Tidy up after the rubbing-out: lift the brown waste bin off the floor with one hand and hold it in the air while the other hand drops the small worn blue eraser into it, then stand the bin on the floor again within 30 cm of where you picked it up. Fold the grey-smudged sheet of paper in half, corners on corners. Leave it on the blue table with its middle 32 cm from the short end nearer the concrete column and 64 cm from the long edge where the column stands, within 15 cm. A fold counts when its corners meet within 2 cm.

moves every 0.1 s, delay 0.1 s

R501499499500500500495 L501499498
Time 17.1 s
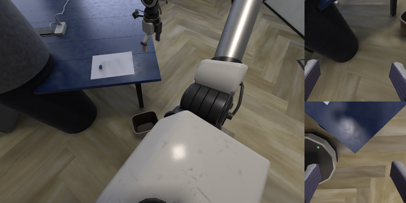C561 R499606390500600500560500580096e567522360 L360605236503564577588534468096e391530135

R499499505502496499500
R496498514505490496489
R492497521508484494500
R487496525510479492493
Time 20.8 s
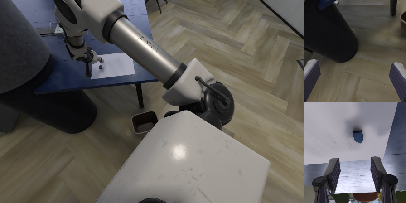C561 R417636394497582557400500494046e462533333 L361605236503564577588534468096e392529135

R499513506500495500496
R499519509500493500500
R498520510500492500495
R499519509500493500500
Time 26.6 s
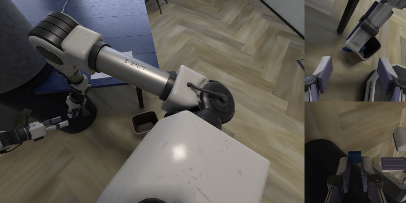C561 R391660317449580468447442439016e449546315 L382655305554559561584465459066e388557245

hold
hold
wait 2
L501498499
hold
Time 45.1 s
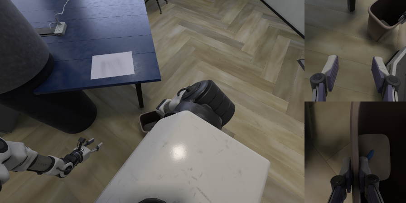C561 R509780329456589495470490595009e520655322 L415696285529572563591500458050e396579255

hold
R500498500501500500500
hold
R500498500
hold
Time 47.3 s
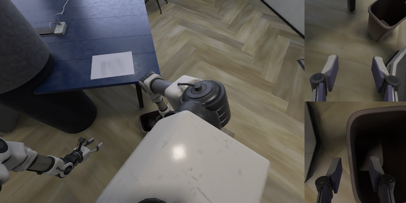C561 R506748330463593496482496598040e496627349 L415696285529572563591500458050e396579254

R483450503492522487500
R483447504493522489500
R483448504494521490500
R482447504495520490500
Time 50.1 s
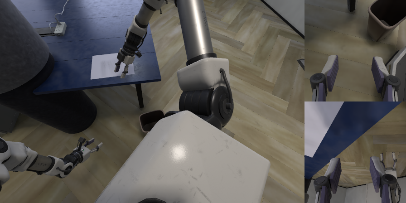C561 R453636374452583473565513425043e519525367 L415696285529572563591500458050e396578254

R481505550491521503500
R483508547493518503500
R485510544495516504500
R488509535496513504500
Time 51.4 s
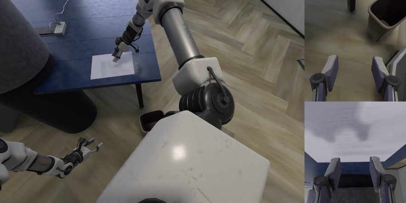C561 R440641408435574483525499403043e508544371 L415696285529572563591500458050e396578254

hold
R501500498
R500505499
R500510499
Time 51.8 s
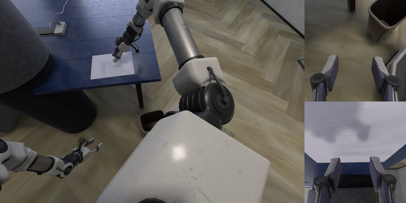C561 R441641408435574483525499403043e508544371 L415696285529572563591500458050e396578254

R500514499
R501516498
R500515498
R500511499
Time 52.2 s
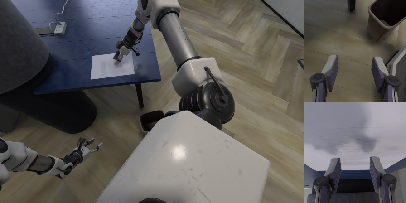C561 R441648408436574482526499403043e505549372 L415696285529573563591500458050e396578254

R501506498
hold
hold
hold
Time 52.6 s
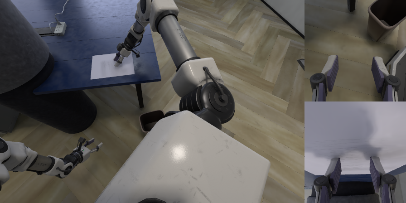C561 R440651408435574483526500403043e504551372 L415696285529572563591500458050e396578254

hold
R500499499
R500500499
hold
R502500499
R509500500 L500500499
R517501501
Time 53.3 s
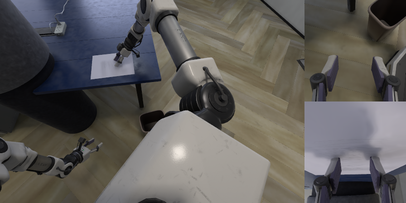C561 R441651408435574483526500403043e504552372 L415696285529572563591500458050e396578254

R525501502
R531500503500501500500
R534501503
R534501503
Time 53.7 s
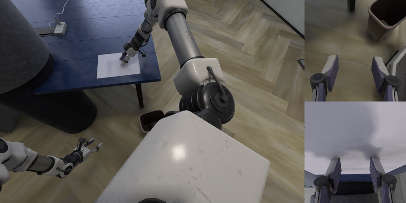C561 R452651409435574483524500403043e513550374 L415696285529572563591500458050e396579254

R535501503
R534501504
R535501504500500499500
R535501503500501499500
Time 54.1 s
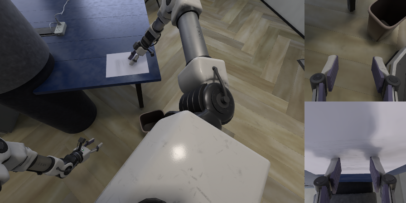C561 R466651412434574483524500403043e526550377 L415696285529572563591500458050e396579254

R535501503
R535501503
R533501503
R530500503
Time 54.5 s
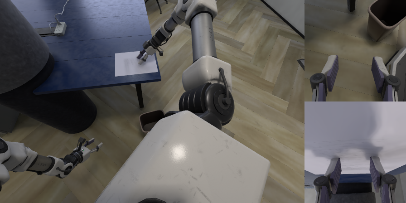C561 R481651413434574484523500403043e541551377 L415696285529572563591500458050e396579254

R525501502500501499500
R519501501
R512501500
hold
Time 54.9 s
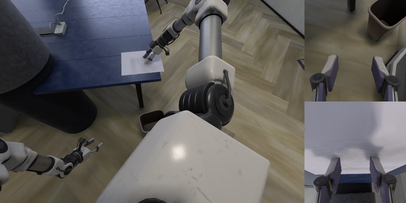C561 R490651415434574485522500402043e552553376 L415696285529572563591500458050e396579254

hold
hold
R501498498 L500497499
R501492498e496492501 L500490499e500492500
R500483499e494484501 L500483500e500484500
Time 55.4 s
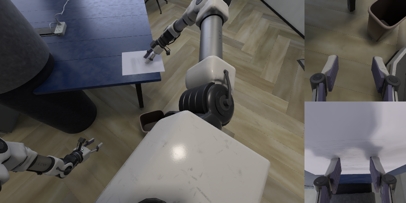C561 R491651415435574485522500402043e553553376 L415696285529572563591500458050e396578254

R500478498e494480501 L500479499e500481500
R501481497e495483501 L501483498e500484500
R501488498e495489501 L500489499
hold
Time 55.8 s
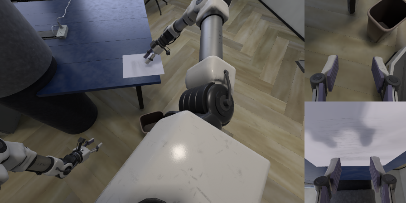C561 R491651415435574485522499403043e553553375 L415696285529572563591500458050e396578254

hold
hold
hold
R502497498501500501500
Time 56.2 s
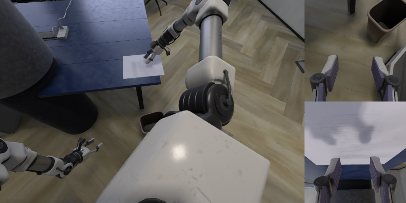C561 R491652415435574485522499403043e552553375 L415696285529573563591500458050e396578254

R509496499501499507500
R518495501501499514500
R526494503504499519500
R530493503508499523497
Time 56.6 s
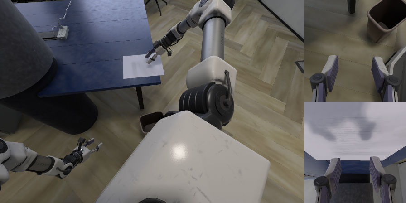C561 R495651415428567485523503403043e558556375 L415696285529572563591500458050e396578254

R532494503512498523500
R532495503516497522500
R529496503520497519500 L500500499
R527497503523497516500
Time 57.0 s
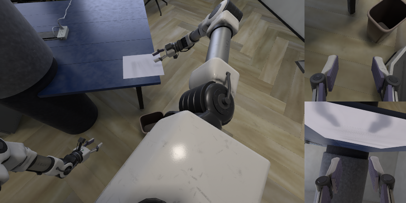C561 R507649417410543491522526406040e568565372 L415696285529572563591500458050e395578254

R524498502525497513500
R522500501526497511497
R521503501526498508500
R520506501527497506500
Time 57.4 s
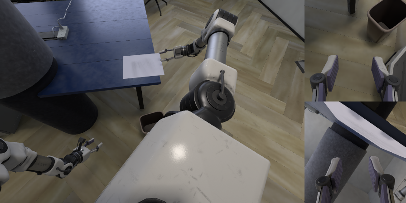C561 R518649419403525499517561423037e566571373 L415696285529572563591500458050e395579254

R518509501527496503500
R515513500527494501500
R510515499526492499500
R505517499525490498500
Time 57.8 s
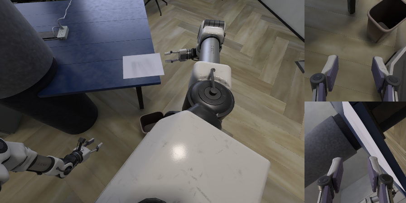C561 R526653420402520501517587454037e560581374 L415696285529573563591500458050e396579254

R501516498523489498500
R499514497521488498500
R498511497517489499500
R497508497513491499500
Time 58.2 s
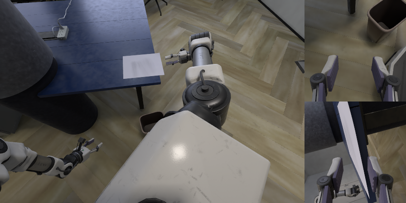C561 R528660420403523492524597490037e554593373 L415696285529573563591500458050e396579254

R498504497507495499500
hold
R500498498501500500500
hold
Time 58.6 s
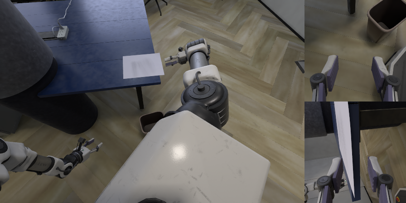C561 R527663420404526487525597504037e553599371 L415696285529572563591500458050e396579254

hold
hold
hold
R499497497
hold
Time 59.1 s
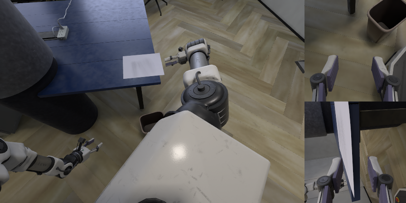C561 R527663420404526487525597504037e553599371 L415696285529572563591500458050e396579254

hold
hold
R493497497500500500495
R486497496500500500490
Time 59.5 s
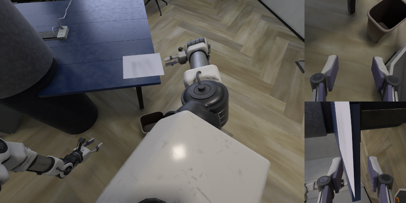C561 R527663420404526487525597504037e553598372 L415696285529572563591500458050e396579254

R481497495
R481498495
R482498496500500500497
R486498497
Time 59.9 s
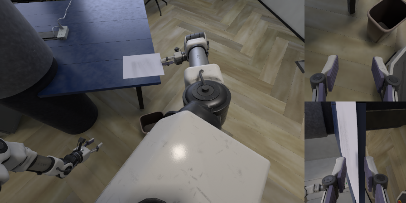C561 R519663418404525487525597504024e550593374 L415696285529572563591500458050e396579254

R492498497
hold
hold
R500498499500500499476
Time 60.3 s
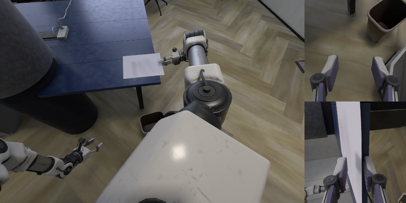C561 R516663418404525487525597504024e548591375 L415696285529572563591500458050e396579254

hold
R500498498
hold
hold
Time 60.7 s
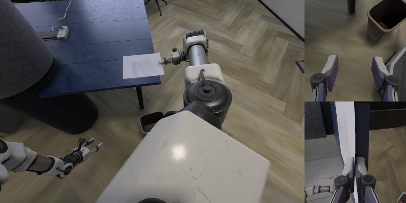C561 R516663418404526487526597504001e548590375 L415696285529572563591500458050e396579254

hold
R500497499
R497491498
R493484497
R488478497500500499500
R483475496500501497500
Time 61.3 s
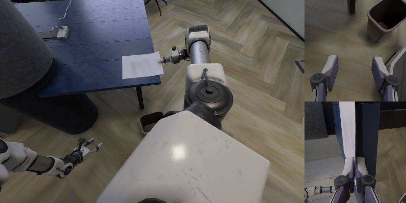C561 R514659418404526487526597504001e549585376 L415696285529572563591500458050e396579254

R477473495500502494500
R472471493501503492500
R469470492501503491500
R468469492501503491500
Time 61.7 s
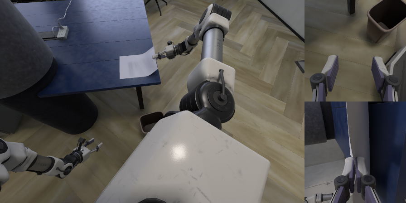C561 R502648416407535491534594503001e560567375 L415696285529572563591500458050e396579254

R468470492500504491500
R467471490500504491500
R467471488501503492500
R467472487501503493500
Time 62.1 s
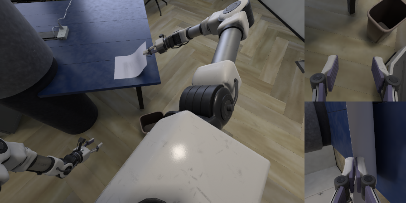C561 R487636413412547496547588501001e576562368 L415696285529572563591500458050e395579254

R467473485501502493500
R467474482501501492500
R467476480501500491500 L498498503501497497500
R467477479501498490500 L495496508502493494500
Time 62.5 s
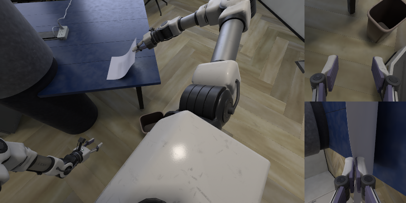C561 R473626407418557499557582502001e573553369 L415696285529572563591500458050e396579254

R467478478501498490500 L493495511502490492500
R467479477500498491500 L492494513502488491500
R468479476500498492500 L492493515503487489500
R468479476501498492500 L492492515503487488500
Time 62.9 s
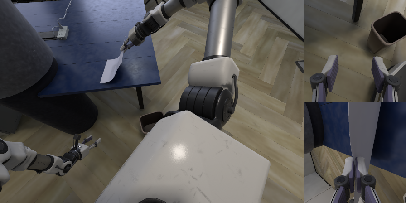C561 R458617398427568497568573504001e554532369 L412694291527567569596489473050e396579254

R468480477501498493500 L491491515503487488500
R467480477500498493500 L490491515504488488500
R467480477500497492500 L491491514504488487500
R467480477501498492500 L491490513504489487500
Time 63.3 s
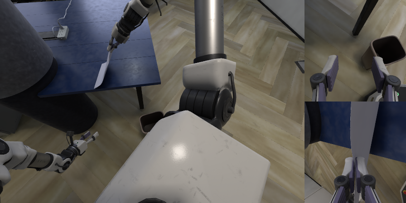C561 R443609388436576496576564507001e532515362 L408691298526558577595472490050e396580253

R466479477501498493500 L491490514504489487500
R466479477500498493500 L491490513504489486500
R467480477500498493500 L491489513504490486500
R467480477500498493500 L492488512504491486500
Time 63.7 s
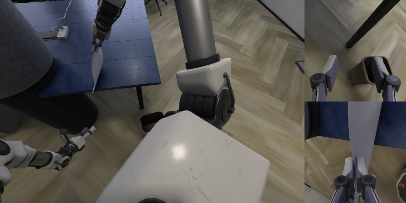C561 R429601379446584495583554509001e510504348 L404687304524549584588452503050e396582253

R468481478500498493500 L492488512504491485500
R470482479500498493500 L492488512504491485500
R475485482500498495500 L491488511504492485500
R480488487500498496500 L492487510504493485500
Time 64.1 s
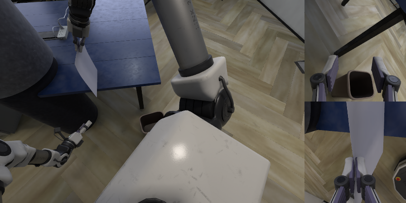C561 R416594370456590495589545512001e493500334 L400682310522539589574434511050e396583253

R489492492 L492487511504493484500
R497496497 L492487511504493484500
L493486510505494484500
R500499500 L493486509505495484500
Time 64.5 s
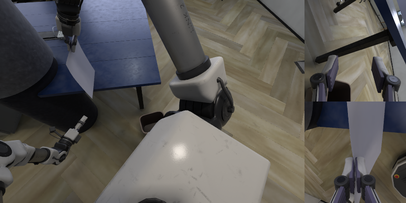C561 R411591367458591494590542513001e488500329 L397677315521529593555417513050e395584252

R494502498 L493486508504495484500
R487506497 L492486508504495483500
R480509496 L492485508505496483500
R476511495 L493485507505497483500
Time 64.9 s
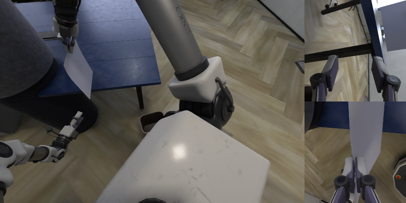C561 R407593367458591494590542513001e485502329 L393671319521518596531406511050e395585252

R473512495500500503500 L494485506505498484500
R472512494500500505500 L494486505504498485500
R472511495499500507500 L495488504503499487500
R472511495499500508500 L496490503503499490500
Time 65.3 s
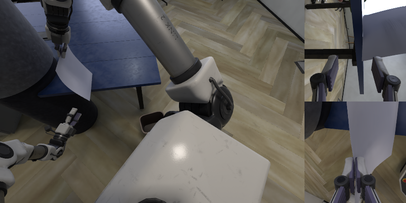C561 R395599365455589493588546513001e476509328 L390665322521507598508400506050e395586251

R473514495499500509500 L498494501502500494500
R475517495499500509500 L500497500501500498500
R477519496499500510500
R479521497499500511500
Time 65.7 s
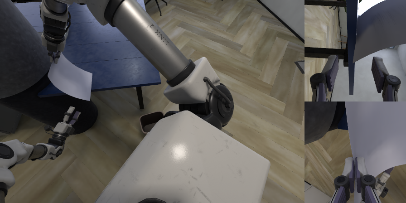C561 R384606363445583492582556512001e469517328 L389663323521503598500400503050e395586251

R481522497499500511500
R483521497499500510500
R486517497499501509500
R490513498499501507500
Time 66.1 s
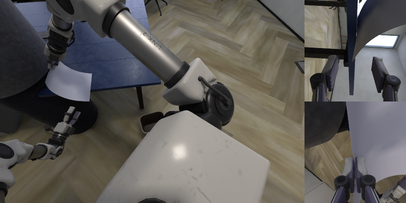C561 R375615362434574490573567511001e464527330 L389663323521503598500400503050e395586251

R495507498500500504500 L501499499
R499502499
hold
hold
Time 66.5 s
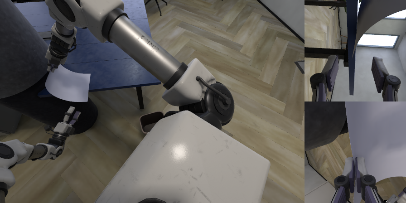C561 R373618362430571490570570511001e462531331 L389663323521503598500400503050e395586251

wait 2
R502500499
hold
R502500500
hold
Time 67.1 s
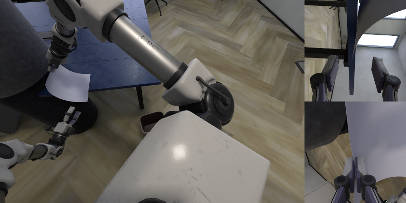C561 R373618362430571490570570511001e463531331 L389663323521503598500400503050e395586251

R501499499
hold
hold
L502499507
L504499517500499500494
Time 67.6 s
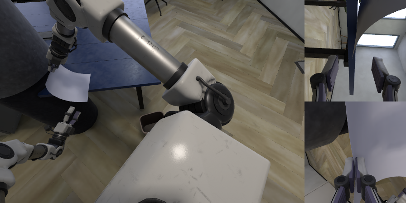C561 R373619362430571490570570511001e463531331 L389663323521503598500400503050e395586251

L505500524
L506500528500499500487
L506500527
L506499524500499500495
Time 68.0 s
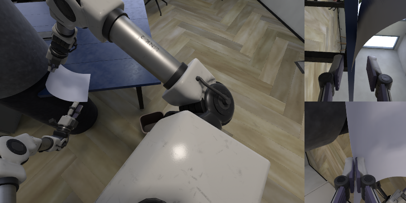C561 R373619362430571490570570511001e463531331 L391664334520503598500400503035e400589254

L505500520
L504500515
L503499508
hold
